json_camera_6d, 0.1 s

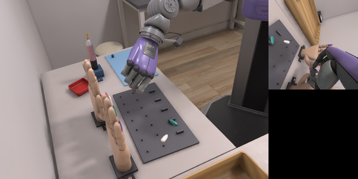R -7 1 630, -49 72 49, 3 57 -82, 0, tips 18 37 104, 19 57 103, 7 33 78, -8 30 70, -17 31 62. Base. Camera 1312, -11 -78 -61
{"arm": {"position": [-0.007, 0.001, 0.630], "rotation": [0.868, 0.390, 0.307, 0.031, 0.574, -0.818], "gripper": 0.000, "thumb": [0.018, 0.037, 0.104], "index": [0.019, 0.057, 0.103], "middle": [0.007, 0.033, 0.078], "ring": [-0.008, 0.030, 0.070], "little": [-0.017, 0.031, 0.062]}, "base": [0.000, 0.000, 0.000]}

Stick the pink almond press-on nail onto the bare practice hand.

{"arm": {"position": [-0.026, -0.014, 0.623], "rotation": [0.773, 0.476, 0.419, 0.092, 0.570, -0.817], "gripper": 0.000, "thumb": [0.018, 0.038, 0.103], "index": [0.019, 0.055, 0.102], "middle": [0.007, 0.033, 0.077], "ring": [-0.008, 0.030, 0.069], "little": [-0.017, 0.031, 0.062]}, "base": [0.000, 0.000, 0.000]}
